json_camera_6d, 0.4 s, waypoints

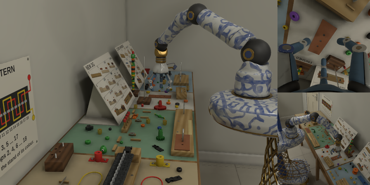R 125 -26 1719, 1 96 27, -15 26 -95, 80, tips 0 -48 146, 42 25 147, -42 24 146. Base. Camera 503, -1 -96 -27
{"arm": {"position": [0.125, -0.026, 1.719], "rotation": [0.989, 0.035, -0.145, -0.149, 0.264, -0.953], "gripper": 0.080, "thumb": [0.000, -0.048, 0.146], "index": [0.042, 0.025, 0.147], "middle": [-0.042, 0.024, 0.146]}, "base": [0.000, 0.000, 0.000]}

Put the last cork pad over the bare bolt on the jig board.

{"arm": {"position": [0.121, 0.018, 1.733], "rotation": [0.989, 0.041, -0.144, -0.150, 0.275, -0.950], "gripper": 0.080, "thumb": [0.000, -0.049, 0.146], "index": [0.042, 0.025, 0.147], "middle": [-0.042, 0.025, 0.146]}, "base": [0.000, 0.000, 0.000]}
